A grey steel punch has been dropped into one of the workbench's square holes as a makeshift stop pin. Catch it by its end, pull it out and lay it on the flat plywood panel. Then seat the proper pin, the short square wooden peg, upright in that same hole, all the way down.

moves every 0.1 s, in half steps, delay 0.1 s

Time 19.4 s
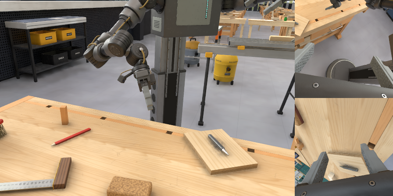C522 R502591456525578443498560580063e439555533 L613504519423563490469477592110e695481579

R425498522496468527500e434444527
R425498522496468527500e442450530
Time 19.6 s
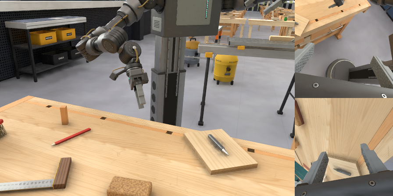C522 R494591458524579444484560579063e432549536 L613504519423563490469477592110e695481579

R424496520497470528500e448450530
R424498520497470528500
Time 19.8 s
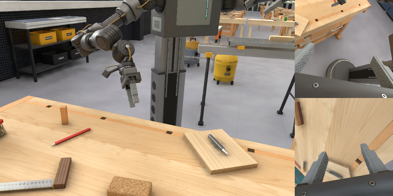C522 R487590460522581445470559575063e427544539 L613504519423563490469477592110e695481579

R424498520496470527500
R424500520496470527500
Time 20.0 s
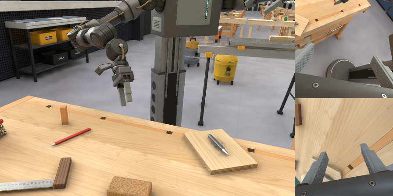C522 R479590462520582447457556571063e422539542 L613504519423563490469477592110e695481579

R424500520496470527500
R424500520497470528500
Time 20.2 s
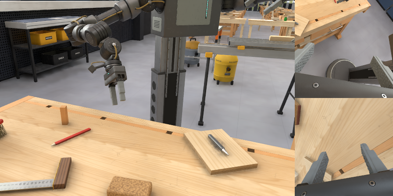C522 R472590464518583447445553565063e418534546 L613504519423563490469477592110e695481579

R424502520497468528500
R424502520496470527500
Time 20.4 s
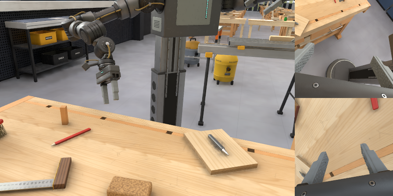C522 R464590466515584448433547558063e414530549 L613504519423563490469477592110e695481579

R422502519496470527500
R424502520497470528500
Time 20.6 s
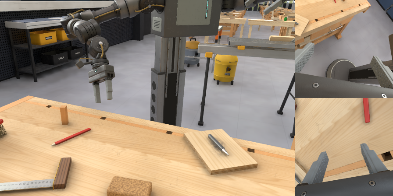C522 R457590468513585449424542549063e412529554 L613504519423563490469477592110e695481579

R424500520497470528500
R424502520497470528500
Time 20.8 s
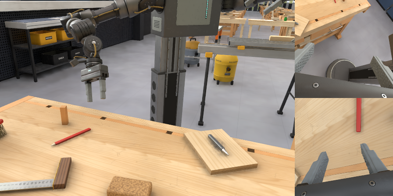C522 R449590470510585449415535541063e411529558 L613504519423563490469477592110e695481579

R422502519496470527500e496518547
R424502518496470527500e499520544
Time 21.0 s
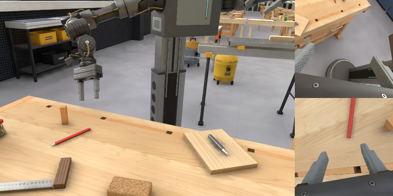C522 R441591472508586449409527531063e410530563 L613504519423563490469477592110e695481579

R424504520496470527500e498514542
R424504520497470528500e495502540
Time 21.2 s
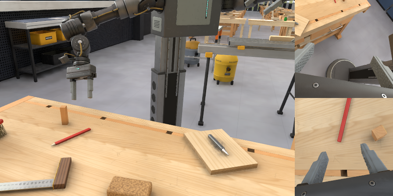C522 R434591473506585448404519521063e410532567 L613504519423563490469477592110e695481579

R428504519497472528500
R435502515497474525500
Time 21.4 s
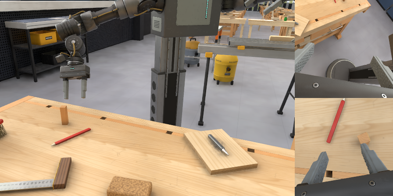C522 R426591475503585448401510511063e410532571 L613504519423563490469477592110e695481579

R449502512497480520500
R465500507499486513500
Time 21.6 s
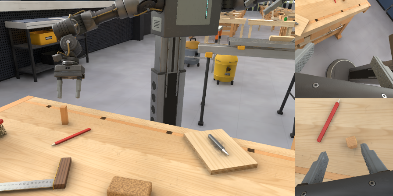C522 R421592476501585447400503503063e409531573 L613504519423563490469477592110e695481579

R483500506499492507500
R494500503
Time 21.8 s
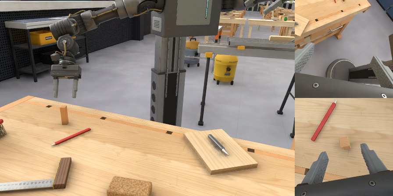C522 R418592477500585447400500499063e409531574 L613504519423563490469477592110e695481579

hold
hold
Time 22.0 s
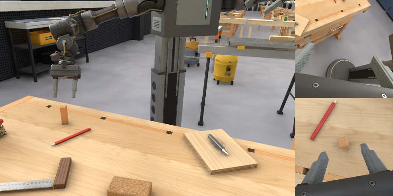C522 R418592477500585447400499499063e409531575 L613504519423563490469477592110e695481579

hold
hold
R501500499
hold
R501500499
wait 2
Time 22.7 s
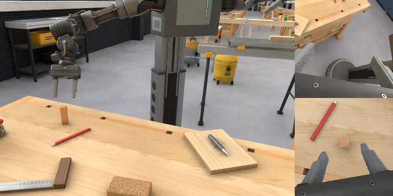C522 R419592477500585447400499499063e409531575 L613504519423563490469477592110e695481579

hold
R500516492500500500493
R501532482500500500485
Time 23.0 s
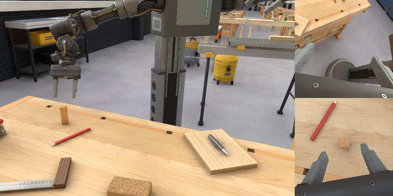C522 R419592477500585447400500499063e409531574 L613504519423563490469477592110e695481579

R501544473
R501546470499498499478
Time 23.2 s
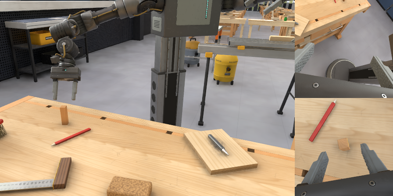C522 R419596475500585447400500499063e410532572 L613504519423563490469477592110e695481579

R500542472
R500534477
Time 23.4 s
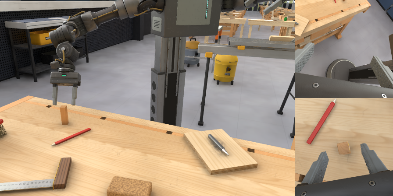C522 R419600471501585447400500499052e411534569 L613504519423563490469477592110e695481579

R501520487
hold
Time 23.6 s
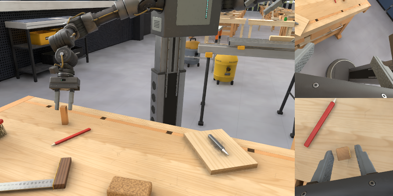C522 R419604469501584446400500498041e411534567 L613504519423563490469477592110e695481579

hold
R501498501500500500460
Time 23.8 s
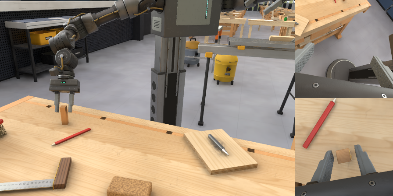C522 R419604469501584446400500498041e411534567 L613504519423563490469477592110e695481579

R500500500500500500460
R500500500500500500460
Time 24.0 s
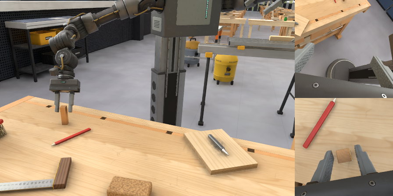C522 R419604469501584446400500498036e411534567 L613504519423563490469477592110e695481579

R500500500500500500471
hold
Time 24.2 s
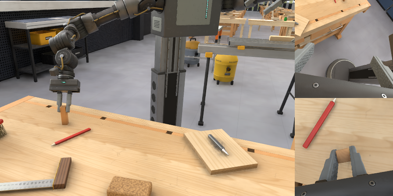C522 R419604469501584446400500498021e411534567 L613504519423563490469477592110e695481579

hold
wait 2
R503478503500502500500
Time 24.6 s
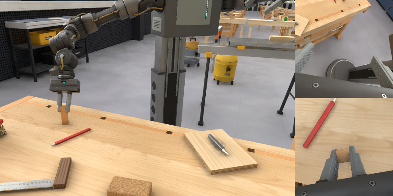C522 R419604469501584446400500498021e411534567 L613504519423563490469477592110e695481579

R510458507501504499500
R533448518503512494500
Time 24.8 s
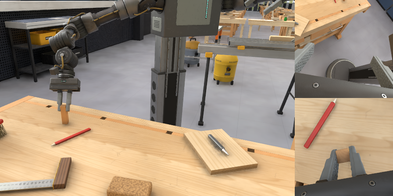C522 R420600470501584446400501500021e411533568 L612504519423563490469477592110e695481579

R558454529507522490500
R577470539510530487500
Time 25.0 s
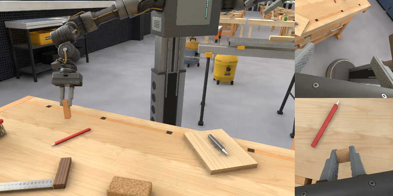C522 R425596472500585448400504506021e410532568 L612504519423563490469477592110e695481579

R587488543511532486500
R592502546510530487500
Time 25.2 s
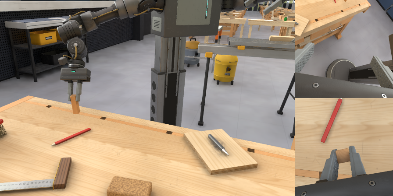C522 R433594477498587451402508518021e410532567 L613504519423563490469477592110e695481579

R597510547508530486500
R595518549508524489500
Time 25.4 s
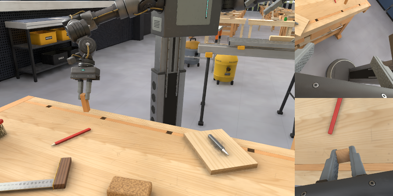C522 R442595481497589454405511528021e411531565 L613504519423563490469477592110e695481579

R588522545507518490500
R570520535504512493500
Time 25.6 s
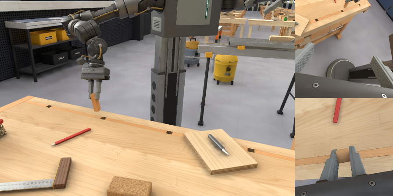C522 R451597486497590456407513534021e411530561 L613504519423563490469477592110e695481579

R548516525504508496500
R526510514
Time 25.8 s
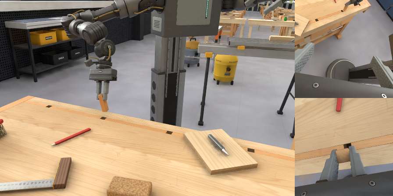C522 R456599489497590457408514538021e412530558 L613504519423563490469477592110e695481579

hold
hold
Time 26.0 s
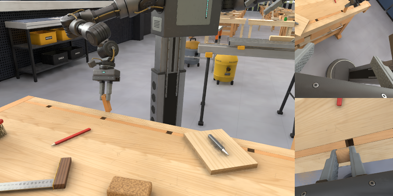C522 R458599489497590458409514538021e412529557 L613504519423563490469477592110e695481579

hold
R494504492
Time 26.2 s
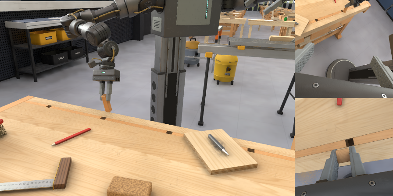C522 R457599489497591458409515538021e412529557 L613504519423563490469477592110e695481579

R490508482
R483514472
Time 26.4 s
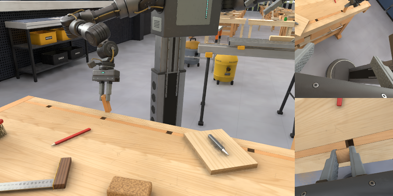C522 R456600488497591458409514538021e412530556 L613504519423563490469477592110e695481579

R480516469
R483516478
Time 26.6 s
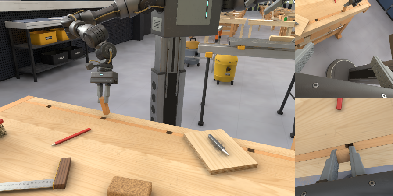C522 R455602484497591458409514538021e413531556 L613504519423563490469477592110e695481579

R490514490
R494512497
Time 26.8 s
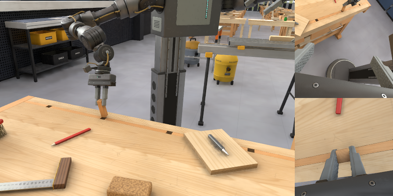C522 R453603483497591458409514538021e413532557 L613504519423563490469477592110e695481579

R496506499
R494504497
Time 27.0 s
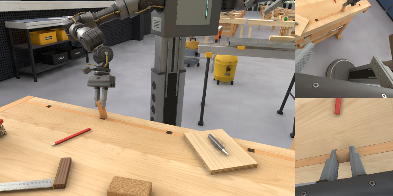C522 R453604483497591458409515538021e413533557 L613504519423563490469477592110e695481579

R491502497
R491502497
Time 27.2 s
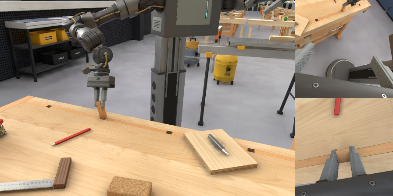C522 R452604483497591458409515538021e413533557 L613504519423563490469477592110e695481579

R496500499497502503500
R500502500493502510500
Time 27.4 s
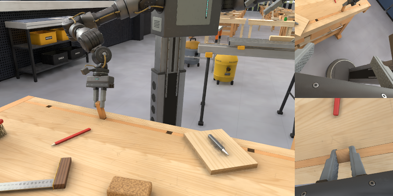C522 R452604483497591458409515538021e413533558 L613504519423563490469477592110e695481579

R503504500493500516500
R504506501492500520500
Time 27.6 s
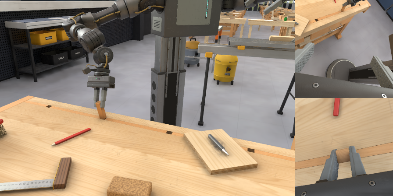C522 R453605483493589455408512538021e413534557 L613504519423563490469477592110e695481579

R507508501492500520500
R509512503492500520500
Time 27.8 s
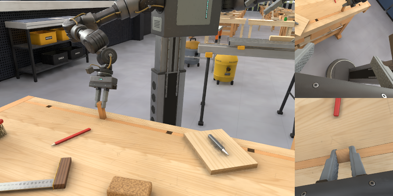C522 R453605483487587453408506538021e414535556 L613504519423563490469477592110e695481579

R509516503492500517500
R506522503494500511500
